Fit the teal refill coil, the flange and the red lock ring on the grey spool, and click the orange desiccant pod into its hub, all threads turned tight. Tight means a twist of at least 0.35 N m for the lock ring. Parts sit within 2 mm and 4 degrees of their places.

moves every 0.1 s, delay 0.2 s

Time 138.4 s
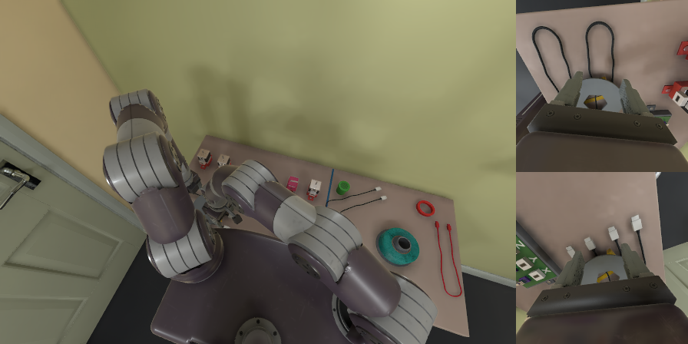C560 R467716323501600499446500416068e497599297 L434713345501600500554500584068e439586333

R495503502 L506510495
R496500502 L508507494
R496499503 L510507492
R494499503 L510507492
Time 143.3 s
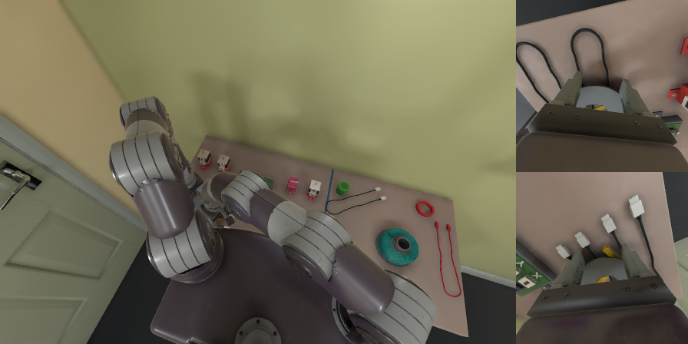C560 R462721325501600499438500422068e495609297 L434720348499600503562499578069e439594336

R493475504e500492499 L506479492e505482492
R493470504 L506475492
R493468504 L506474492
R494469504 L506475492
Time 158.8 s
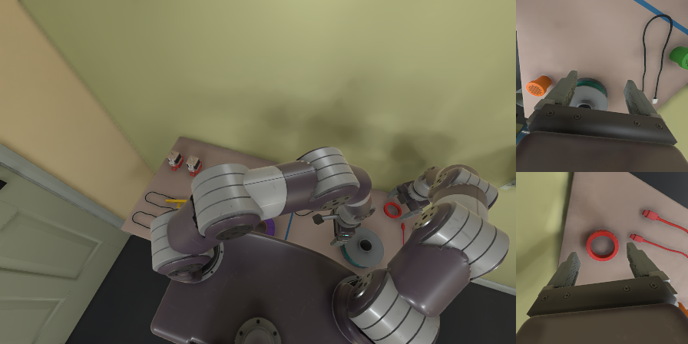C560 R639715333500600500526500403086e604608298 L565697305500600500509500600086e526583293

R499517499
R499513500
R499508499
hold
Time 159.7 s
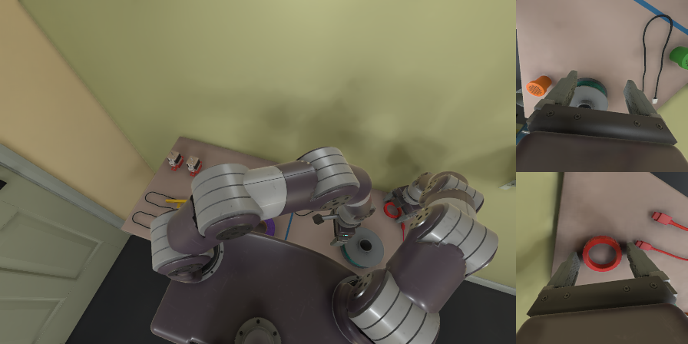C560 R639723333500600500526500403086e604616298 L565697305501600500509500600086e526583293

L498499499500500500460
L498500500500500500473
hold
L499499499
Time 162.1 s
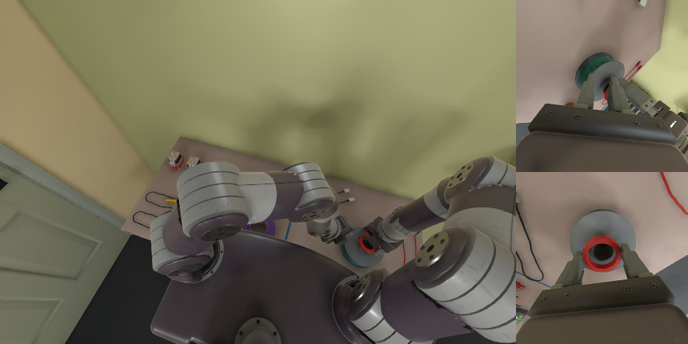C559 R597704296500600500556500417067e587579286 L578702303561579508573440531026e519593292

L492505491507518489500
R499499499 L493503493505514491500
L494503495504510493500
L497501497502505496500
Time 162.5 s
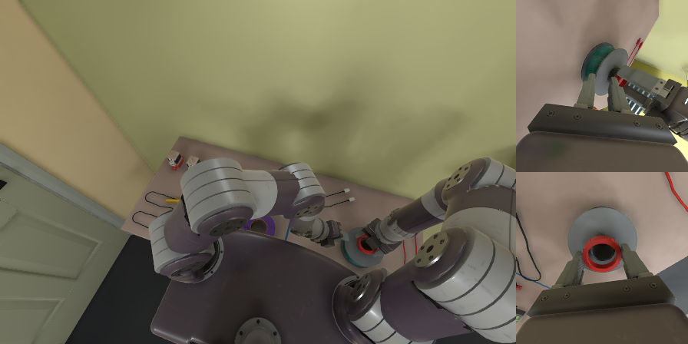C559 R596705295500600500557500418067e587579285 L575704299575566496566425502026e517599296

L498500499501502498500
hold
hold
hold
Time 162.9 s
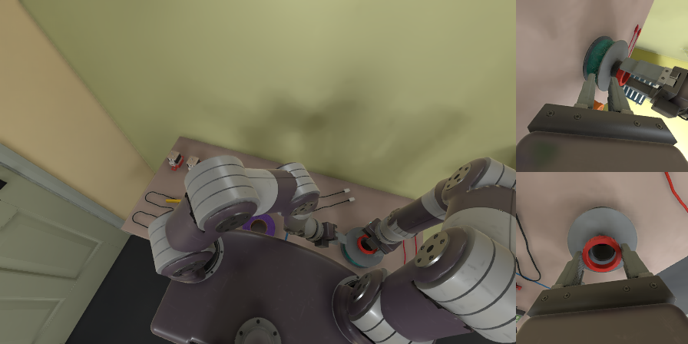C560 R596705295500600500557500418067e587580285 L573705298578561491561421493026e515602298

hold
hold
L500499500
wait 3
R499499500 L499499500
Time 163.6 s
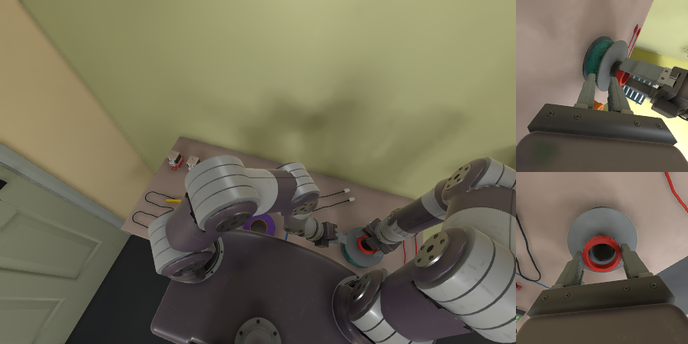C559 R596705295500600500557500418067e587580285 L574705298578561491561421493026e516603298

R500499501 L500499501 B499500500
R500499502 L501499502 B497500500
R501499504 L501499504 B495501500
R501499505 L501499504 B494501500
R502499506 L501499506 B492501500
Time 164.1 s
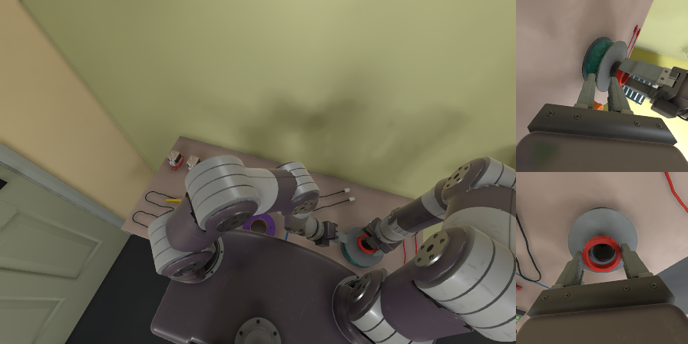C560 R596705296500600499557499418067e587580285 L574705299578561491561421493026e516603298

R503499507 L502500508 B491501500
R504499509 L504499509 B489501500
R504499510 L504499510 B488501500
R504499511 L504499511 B487502500
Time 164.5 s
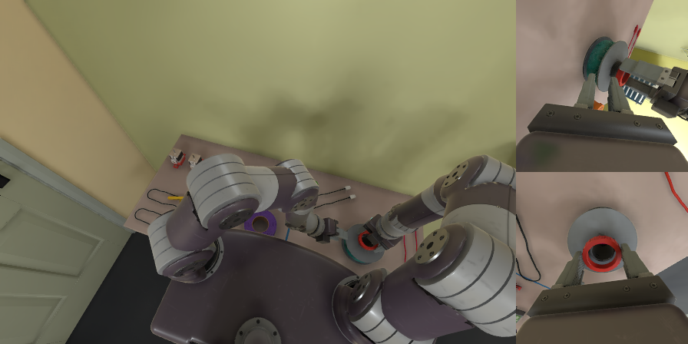C560 R598705299500600500557500418067e587580287 L576706302578561491561421493026e516603301

R504499511 L505499512 B487502500
R505498513 L505499513 B486502500
R505499513 L505499513 B485502500
R507499515 L506499514 B484502500
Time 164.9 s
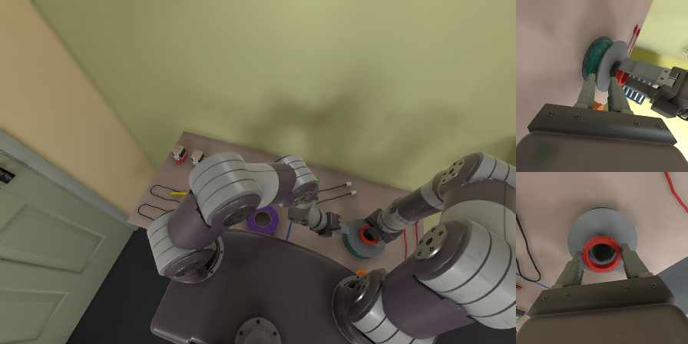C560 R600705304500600500557499418067e588581289 L578705307579561491561421493026e516604304

R506499514 L506499513 B483502500
R506499515501500500500 L506499514 B483502500
R506499514 L506498515 B483503500
R506498515 L506499515 B483503500
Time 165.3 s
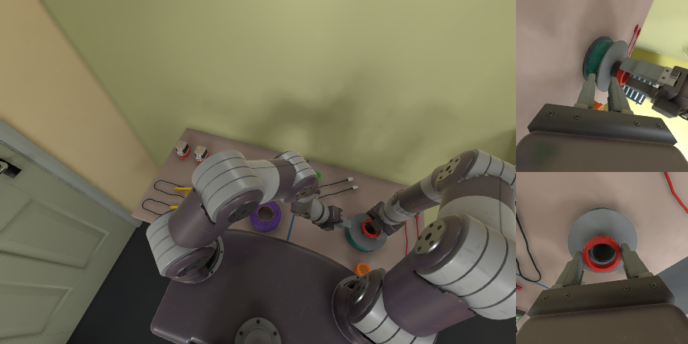C560 R603705310500600500557500418067e588582292 L581706313578561491561421493026e516605307

R506499515 L506499515 B483502500
R506499515 L505499514 B483502500
R506499513 L506499514500500500500 B484502500
R506499513 L506499514 B484502500
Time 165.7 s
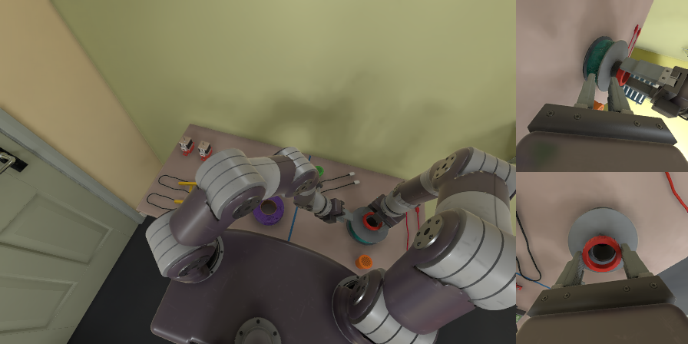C560 R606705317500600500557500418067e589584294 L584705320578561491561421493026e517606311

R505499513 L505499513 B485502500
R505499512 L505499512 B486502500
R504498512 L504499511 B487502500
R504499510 L504499510 B488502500
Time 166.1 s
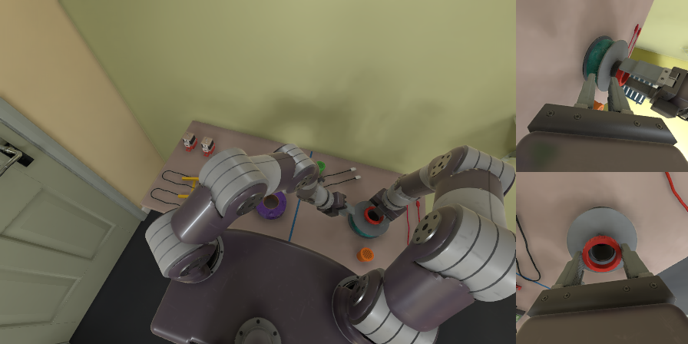C560 R609706322500600500557500418067e590586296 L587705326578561491561421493026e517608314

R504499509 L503499508 B489501500
R503499507 L503498508 B491501500
R502498507 L502499506 B492501500
R502499506 L502499505 B493501500
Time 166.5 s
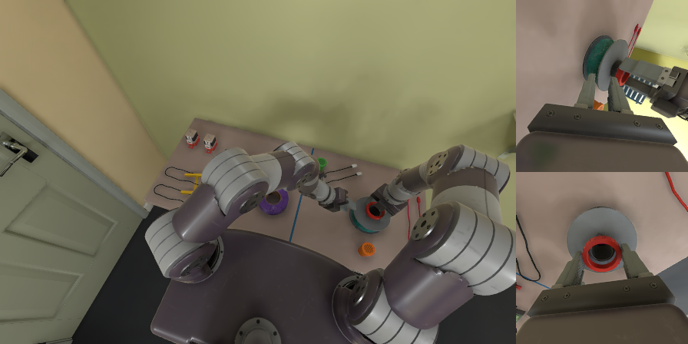C560 R611706327500600500557500418067e590588298 L589705330578561491561421493026e517609316

R501499504 L500499504 B495501500
R500499502 L500499503 B497501500
L500499502
hold
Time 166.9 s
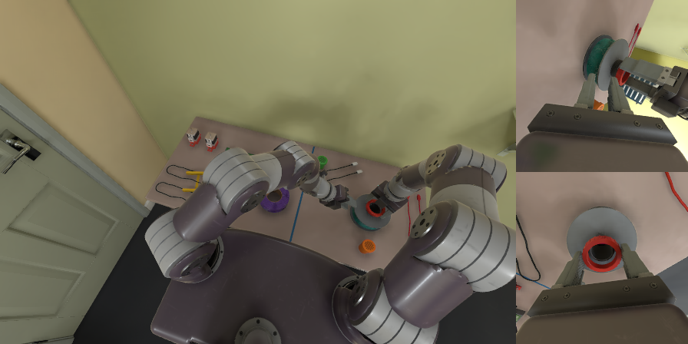C560 R612705329500600500557500418067e590589299 L590705332578562491561421493026e517610317

hold
hold
R499498499
hold
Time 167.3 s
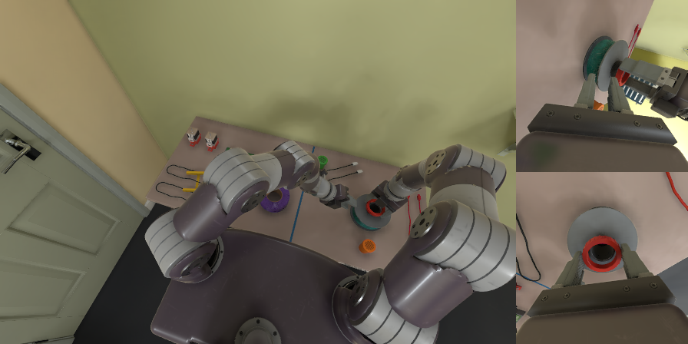C560 R612706329500600500557500418067e590589298 L590705332578562491561421493026e517610317

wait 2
R500501499 L502504499
R500504499 L506509498500501500500
L509514497
R499501500 L509515498500501500500
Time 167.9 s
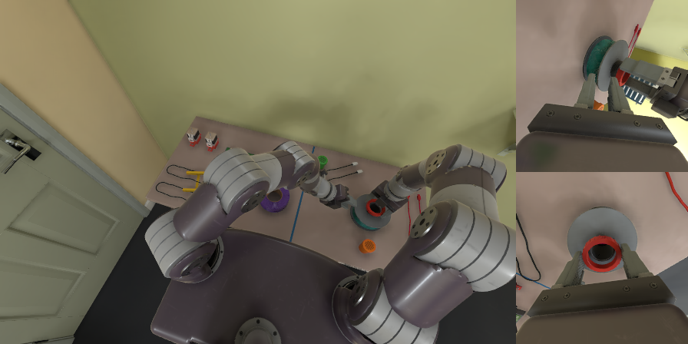C560 R612705329500600500557500418067e590589299 L590706332578562491561421493026e517611317

R499501500 L506514498
R499503499 L502510499
R499502499 L500507499
L499506499
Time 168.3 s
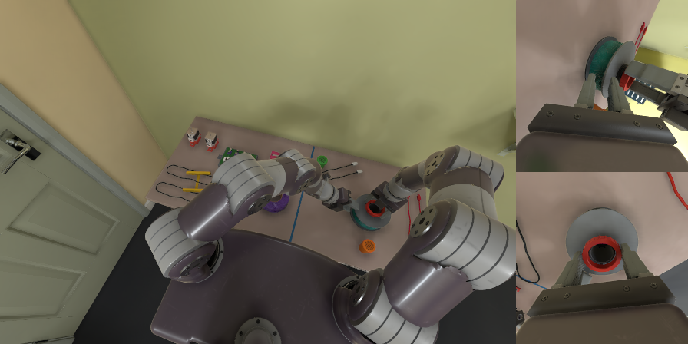C560 R612707329500600500557500418067e591590299 L594712332578562490561421492026e519618316

hold
L499503499
hold
hold
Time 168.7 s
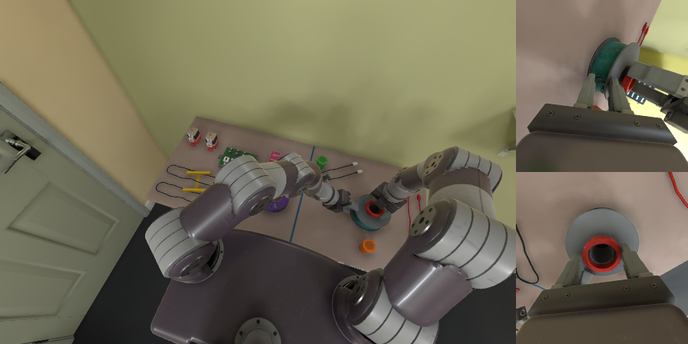C560 R613708329500600500557500418067e591591299 L595714332579561490560421492027e520621316

R499500500500522500500
R499500500500545500500
R499500500500555499500
R499500500500556499500
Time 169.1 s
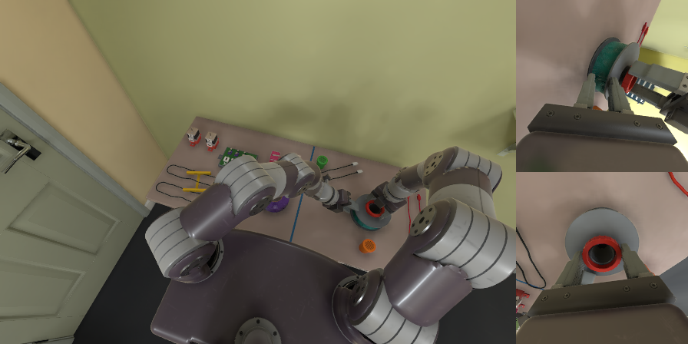C560 R613708329500600500548500412067e591591299 L595714332579561490560421492027e520621316

R499501500500556500500
R499501500500556500500
R499501500500556500500
R499501500500555500500
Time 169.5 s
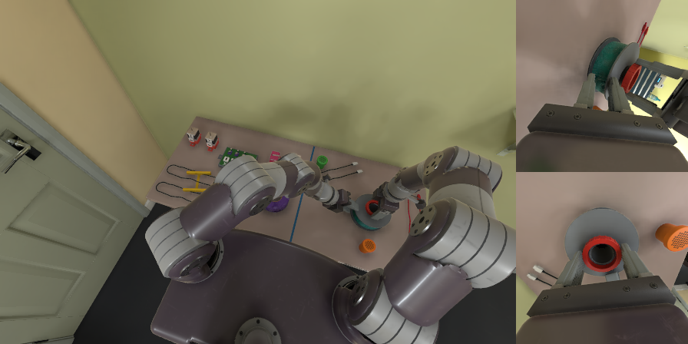C559 R613708329500600500470500405067e591591300 L595714332579561490560421492027e520621316

R499501500500556500500
R499501500500556500500
R499501500500556500500
R499501500500556500500
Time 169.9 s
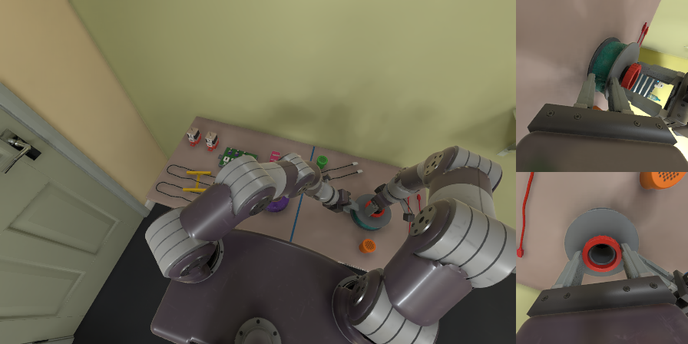C559 R613708329500600500406500466067e592591300 L595714332579561490560421492027e520621317

R499500500499556500500
R499500500499556500500
R499500500500556500500
R499500500500556499500
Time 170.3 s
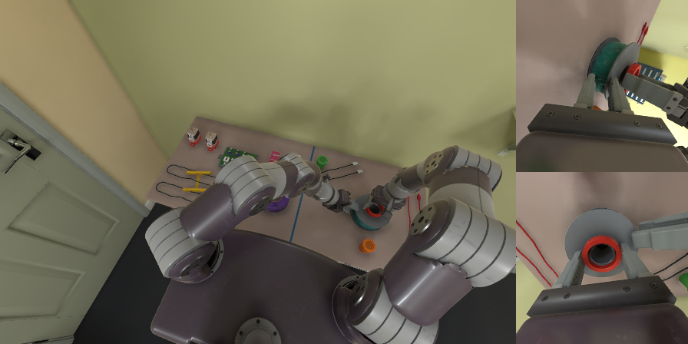C559 R613708329500600500410500545067e592591300 L595714332579561490560421492027e520621316

R499500500500556499500
R500500500500555499500
R500500500500555499500
R500500500499556499500
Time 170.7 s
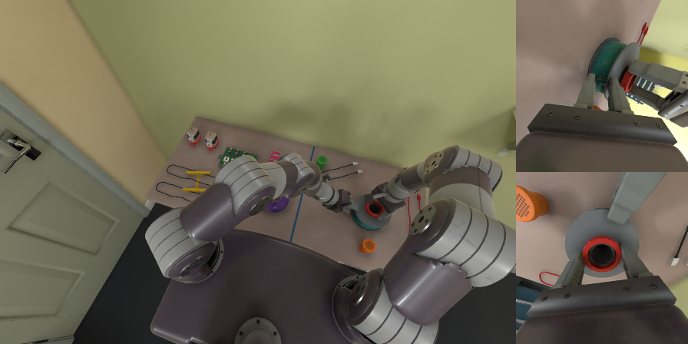C559 R613708329500600500470500596067e592591300 L595714332579561490560421492027e520621316

R500500500499556499500
R499500500499556500500 L498503499
R499500499499555500500
R499500499499556500500
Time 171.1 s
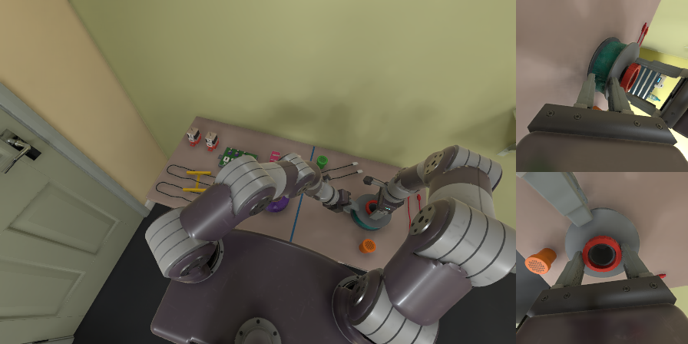C560 R613709329500600501549499587067e592591300 L595714332579561490560421492027e520621316

R499500499499556500500
R499500499499555500500
R499500499499556500500
R499500499500552500500
